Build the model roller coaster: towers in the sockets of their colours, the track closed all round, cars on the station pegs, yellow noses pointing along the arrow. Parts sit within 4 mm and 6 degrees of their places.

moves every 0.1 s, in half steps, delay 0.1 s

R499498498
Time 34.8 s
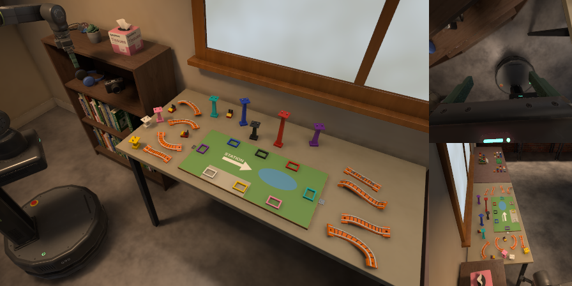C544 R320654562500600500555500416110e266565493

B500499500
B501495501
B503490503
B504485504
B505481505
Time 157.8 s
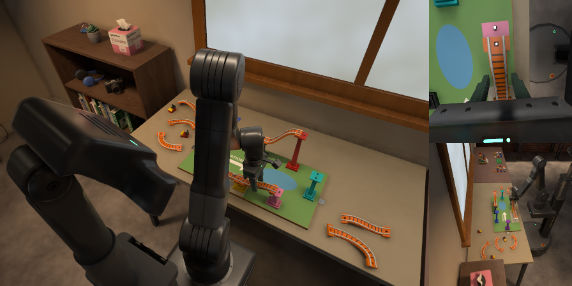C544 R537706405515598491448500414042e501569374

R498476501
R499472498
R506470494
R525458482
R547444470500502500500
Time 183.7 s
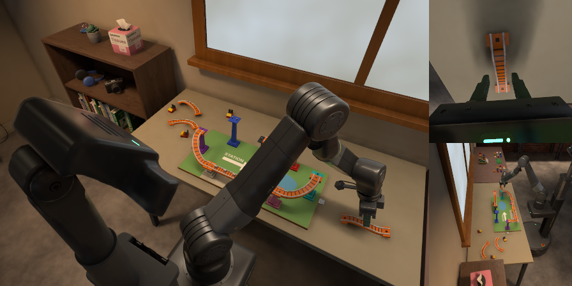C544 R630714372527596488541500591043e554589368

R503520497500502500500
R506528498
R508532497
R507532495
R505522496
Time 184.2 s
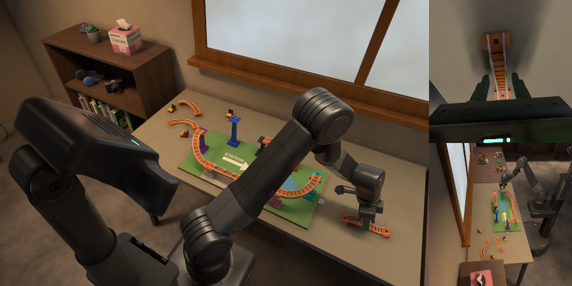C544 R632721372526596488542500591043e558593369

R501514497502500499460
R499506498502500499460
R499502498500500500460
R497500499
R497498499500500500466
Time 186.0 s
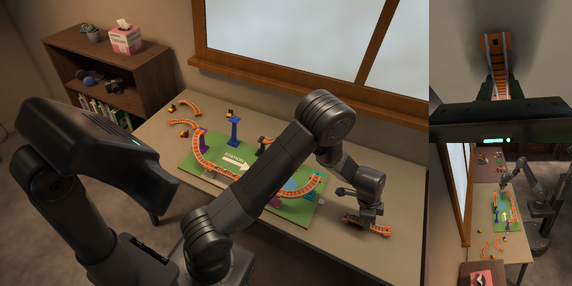C544 R632721371526596488542500591028e559594369

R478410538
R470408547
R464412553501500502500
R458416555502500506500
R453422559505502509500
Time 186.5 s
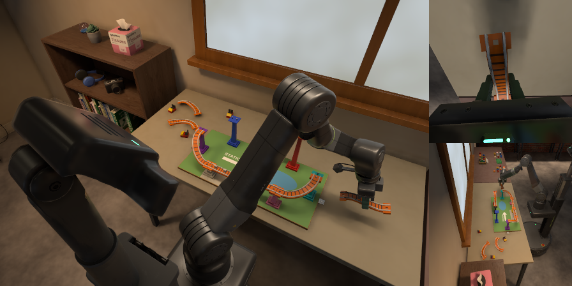C544 R626698382526596488542500591029e544582369

R448426563505504509500
R442432563506502511500
R436438565506502511500
R431444568506504511500
R426450567504504511500
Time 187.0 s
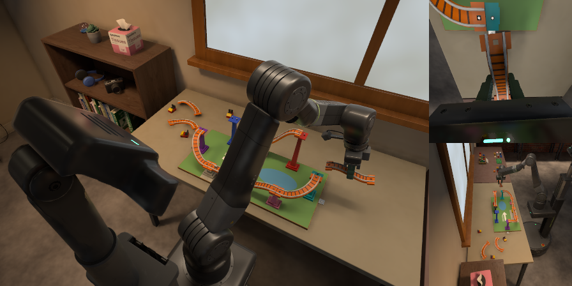C544 R612679399518598492544499590028e530575369

R422456566504502511500
R420460567506502511500
R420462567506502511500
R420464567506502511500
R418464566506504511500
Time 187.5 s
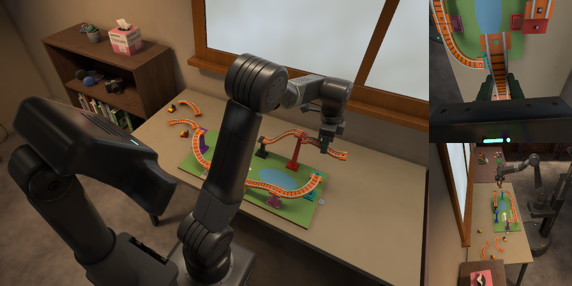C544 R592667418508600496546500589028e519571370

R418464566507504512500
R418468566507502512500
R418472566506502511500
R416480569506504511500
R415490571507504512500
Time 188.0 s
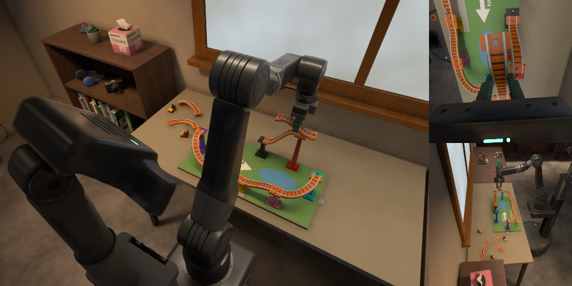C544 R570659436499600501549500587028e511570372

R417506570507502512500
R421522569508502510500
R426540567508502510500
R431554563506502511500
R440564558505502507500
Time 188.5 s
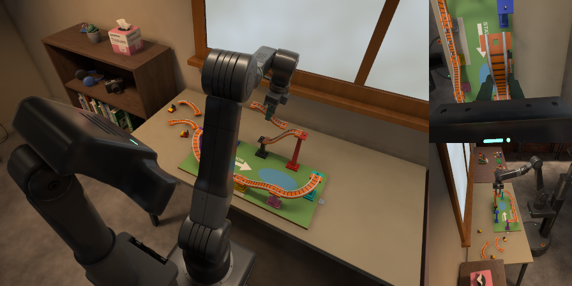C544 R548662456489599507551500586028e507572379

R447572553504502505500
R456576543
R467572533
R481556518500500500500
R492536507
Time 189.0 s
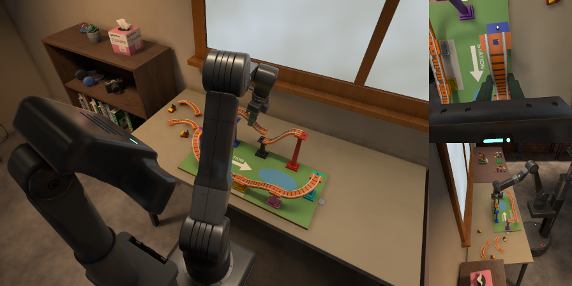C544 R535682470485598509552500585028e506578392

R497516499
hold
R501498497
hold
hold
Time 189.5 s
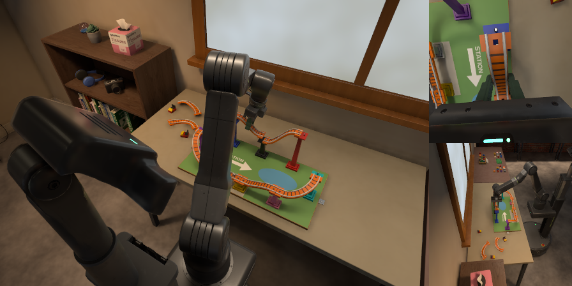C544 R534687471485598509552500585028e506580395

hold
R501498497
hold
R501498497
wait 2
R501502496
R501508496
R501514497503500501500
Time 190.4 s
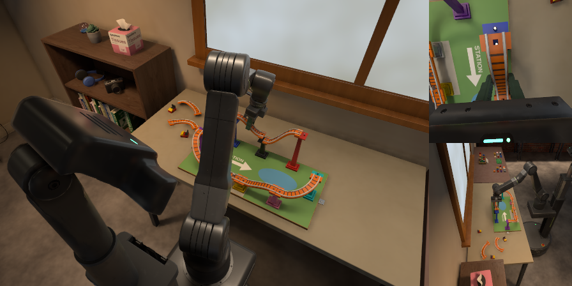C544 R534687470485598509552500585028e506580395

R499516498
R499514498
R499512498
R499516498
R499520498
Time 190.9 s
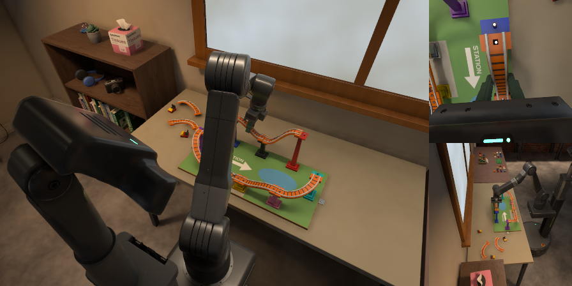C544 R534691470485598510552499585028e507581397

R499522498500500500500
R499524498499500498500
hold
hold
R499512498
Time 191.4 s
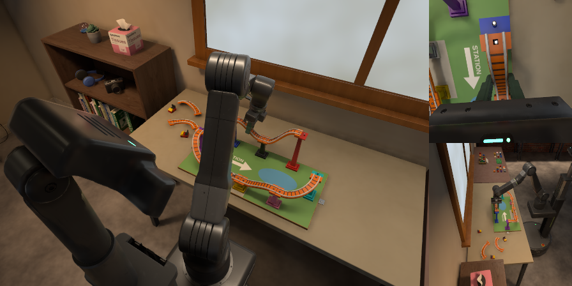C544 R534692470485598510552500585028e507582398

R501502497500500500514
R501498496
hold
hold
R499498498
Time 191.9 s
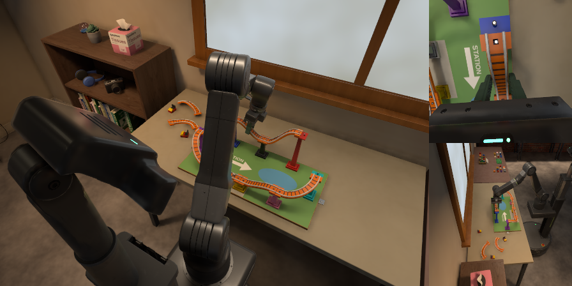C544 R534692470485598510552500585032e507581397

hold
hold
R501490497
R502478495
R504464494
R506452494
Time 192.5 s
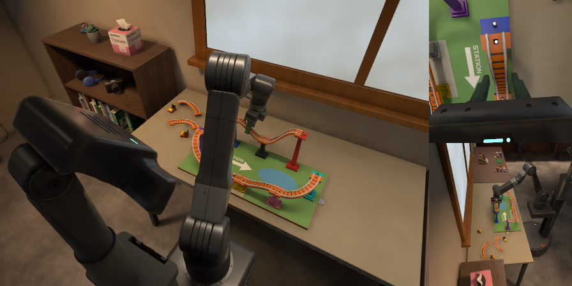C544 R535690470485598510552500585042e507581396

R505444496
R501442497
R497456499
R497472499
R499488498
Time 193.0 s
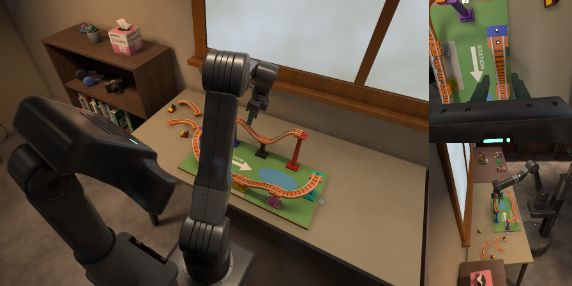C544 R535677470485598510552500585042e505577390

hold
hold
hold
B500503500
B500511500
B500523500
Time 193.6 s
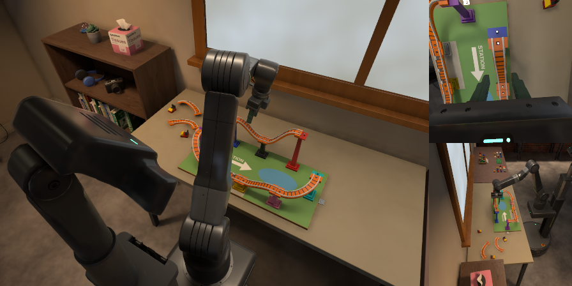C544 R535676470485598510552500585042e505577390

B500534500
B500544500
B500553500
B501560501
B501563501
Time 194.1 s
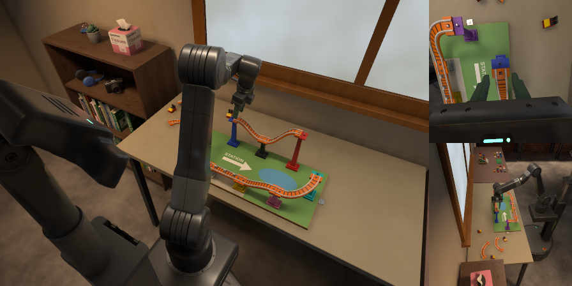C544 R519676480485598510552500585042e488577400

B500565500
B500565500
B500563500
B500558501
B500551500
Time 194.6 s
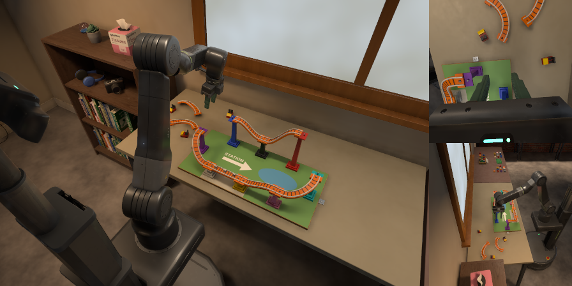C544 R488676498485598510552500585042e458577418

B500542500
B500533500
B500522500
B500510500
hold
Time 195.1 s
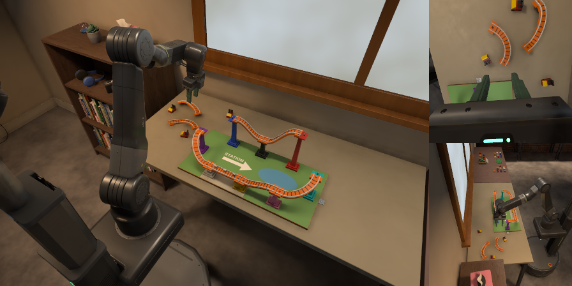C544 R470676509485598509552500586042e440577429

hold
hold
hold
hold
hold
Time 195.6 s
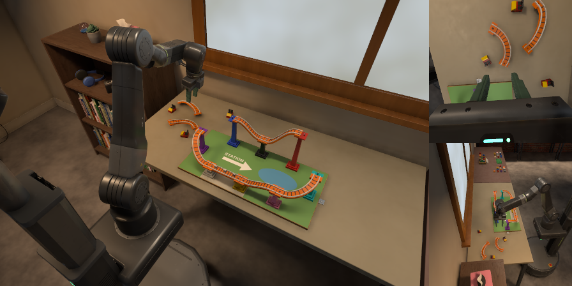C544 R470676509485598510552500586042e440577430

R496508501
R490520508500498500500
R483542517499492498500
R477562525498488494500
R470576530495484493500
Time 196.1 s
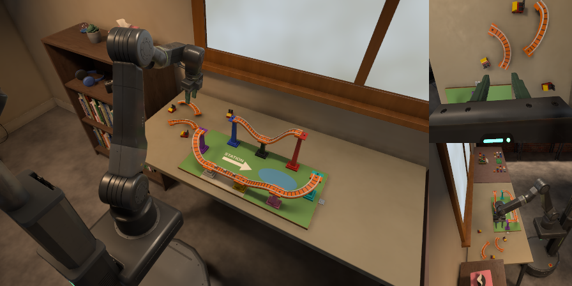C544 R468681512485598509549500587042e440579433

R467582533495482493500
R469584537495480493500
R471580538495482493500
R476570534498486494500
R482558526498488494500
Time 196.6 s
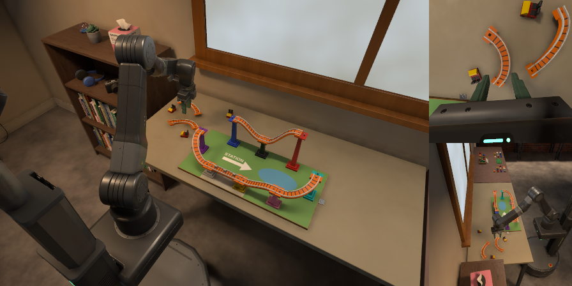C544 R459703521490600502535502594042e437591450

R488540515
R494526506
R498510501
hold
hold
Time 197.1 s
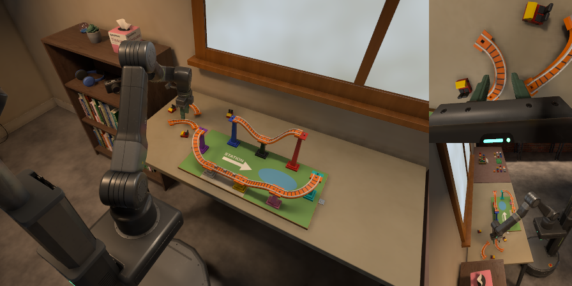C544 R457713526493600500530502596042e435597457

hold
hold
R501498497
hold
R501498497
R501498497
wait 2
R499504498
R499510498
R497522499
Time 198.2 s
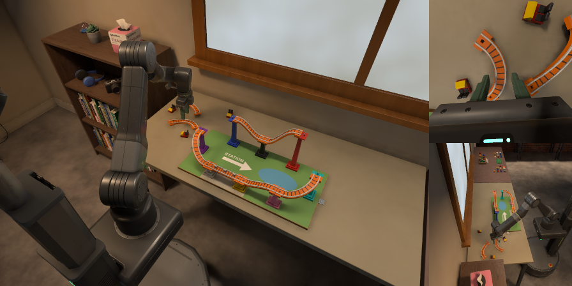C544 R457714526493600500530502595042e435597457

R497530497
R497536497
R497534499
R499526498
R499516496500498500460
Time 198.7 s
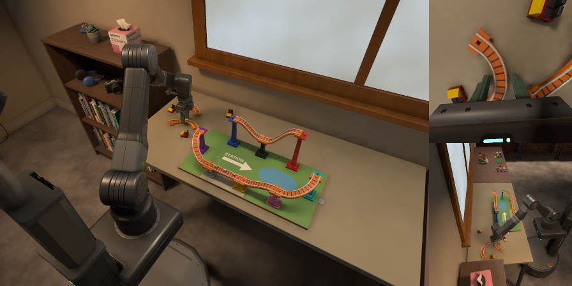C544 R456723526493600500530502595042e435601461

R499506498500498500460
R499502498500500500460
R501500497500500500470
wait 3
R499500498
hold
hold
R499492498
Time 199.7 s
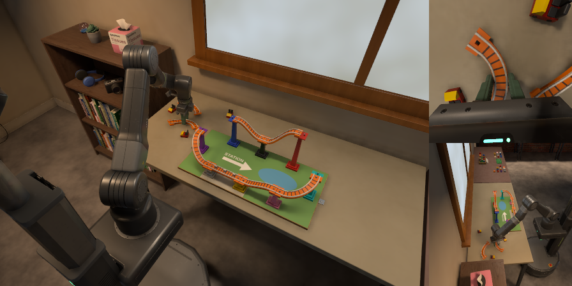C544 R456724526493600500529502596029e435603462

R501482497
R508470493
R518464485502498499500
R533450473501492496500
R545434465502484493500
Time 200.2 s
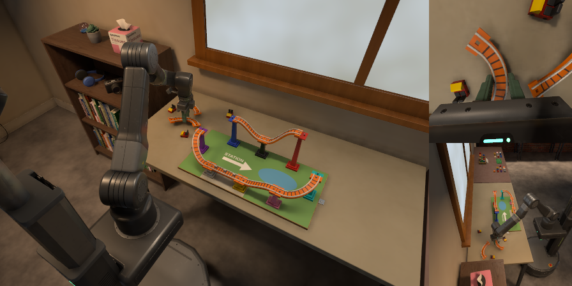C544 R458718524493600500527502596029e436599459

R552424460501478491500
R553422458500476489500
R555422459502476489500
R555422459504476488500
R556424454504476488500
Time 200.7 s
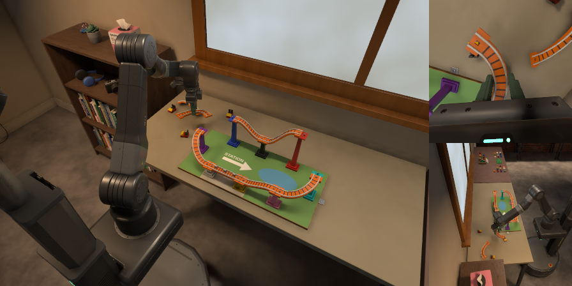C544 R472698514502600502507498600029e439587445

R557428452505476490500
R561438444505476490500
R560450436505476490500
R559470428507478489500
R556486425507480489500
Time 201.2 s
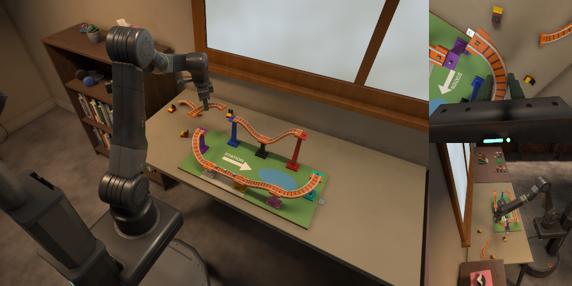C544 R488681499511599508484493598029e441576428

R545498435504484492500
R529506451501492497500
R515512471
R506512487
hold
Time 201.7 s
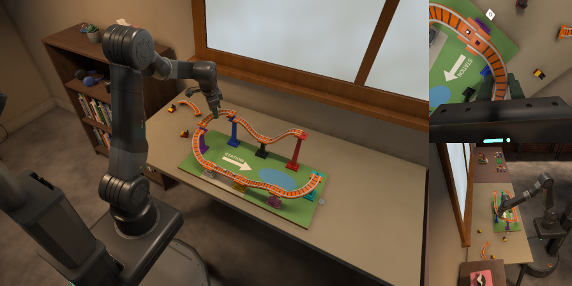C544 R497682486514598512474492596029e443572418

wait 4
R497500499
hold
hold
hold
R499502498501498497500
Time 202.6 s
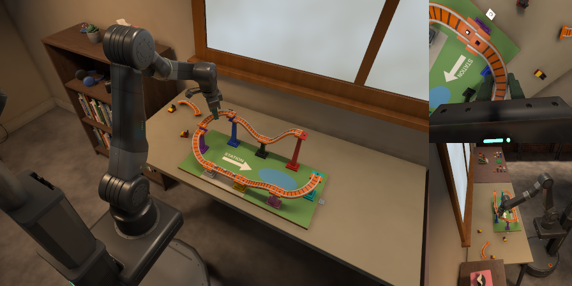C544 R497683486514598512474492596029e443572419

R499506498
R499512498
R499516498
R499514498
R499510498
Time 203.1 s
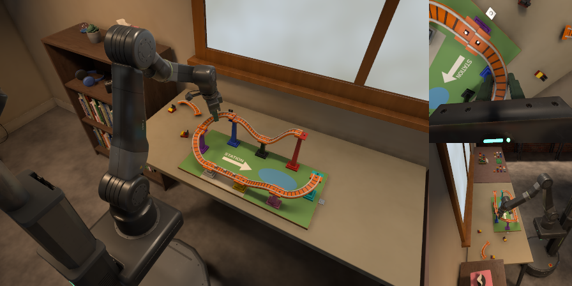C544 R497686486515598512474492596029e444573420

R499512498502500499500
R499516498503500501500
R499516498503500503500
R500516500506500504500
hold
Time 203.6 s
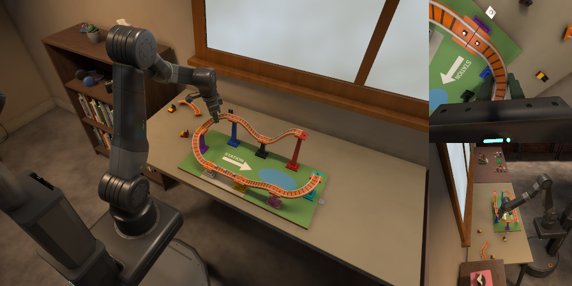C544 R497688486515598513473492596029e444573421

hold
R498508501503500501500
R499500498502498499514
R499498498
hold
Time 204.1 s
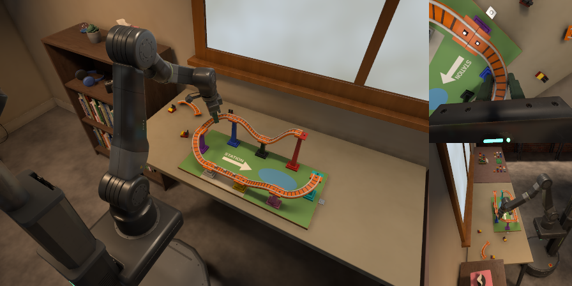C544 R497688486515598513473492596029e444573421

hold
hold
hold
R499496498
R497486497
R494476496
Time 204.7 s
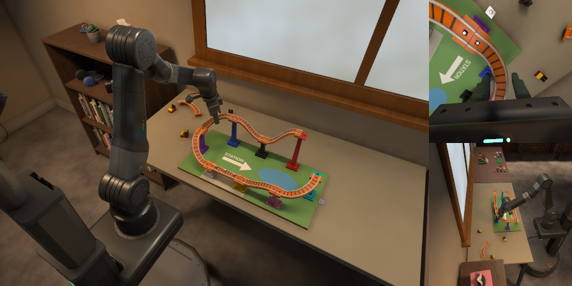C544 R497688486515598514473491596043e444573420

R491474499
R488476507500502500500
R472470523498508501500
R455462540496516501500
R444466556493526505500
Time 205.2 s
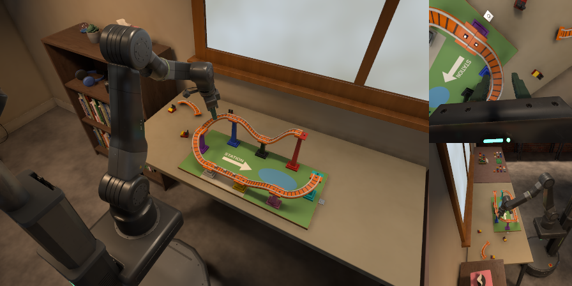C544 R494681488515598513475491596043e441571418

R444478569492534507500
R451500577493536509500
R458518579493536509500
R465534579493536509500
R471542579495538508500
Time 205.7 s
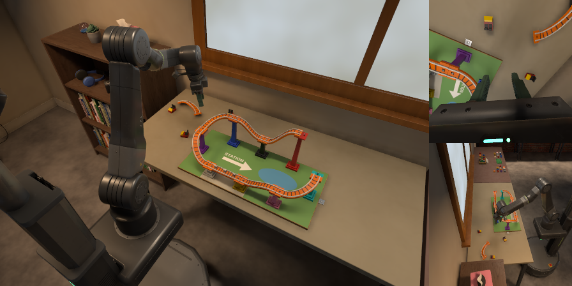C544 R481678507512599502505497600043e438577432

R475548577495538508500
R475550577496536508500
R477550577497536510500
R479550578497536510500
R480550580499536509500
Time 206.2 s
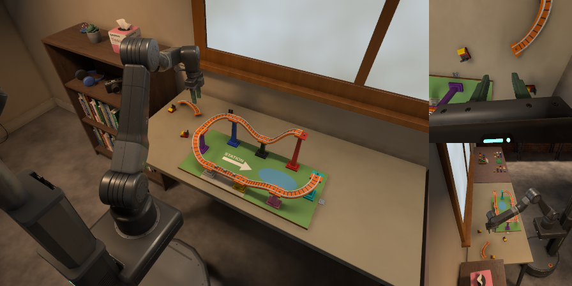C544 R473692529503600494539504592043e439595454

R480550580499538509500
R480550580499538509500
R482550579501534508500
R483544570502524506500
R488536555501514504500
